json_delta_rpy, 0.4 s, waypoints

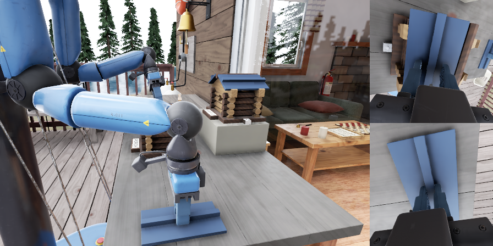R 392 -348 22, 0 0 -100, 1 -100 0, 13. L 391 155 168, 18 -46 -87, 1 -88 47, 36. Base. Camera 314 -715 362, 20 93 -31, 98 -21 2

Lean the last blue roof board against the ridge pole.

{"right": {"position": {"x": 0.1, "y": 0.0, "z": 11.7}, "grip": 0.00}, "left": {"position": {"x": -0.2, "y": 4.5, "z": 8.2}}, "base": {"forward": 0.1, "left": 0.1, "turn_left": 0.0}}
